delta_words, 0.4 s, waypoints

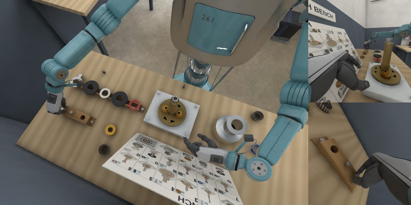R -460 680 235, -26 96 8, -31 0 -95, 2, tips 15 34 124, 16 57 126, 6 44 68. L 130 625 90, -36 67 65, 93 26 25, 31, tips 15 -15 124, 15 -78 125, 6 -44 74. Base. Camera 725, -3 93 36, 100 4 0

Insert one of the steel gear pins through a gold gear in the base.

R right 0 close 1t501507499i501493498m500500497 L right 0t500500500i500500500m500500500 B500500500
